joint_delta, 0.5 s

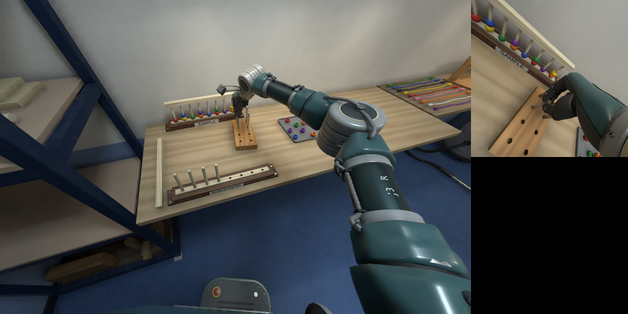R joints 91 12 -94 52 77 -54 26, 753 21 997, 1 -2 -100, 94 34 0, 2, tips 15 37 124, 24 53 126, 6 56 125, -10 41 64, -21 39 58. Torso joints 698. Base. Camera 133 2 1416, 65 3 -76, 5 -100 0

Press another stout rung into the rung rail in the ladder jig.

R540555498628483460576498t500505499i499497499m500498499r500501495l500501495 T503 B500500500
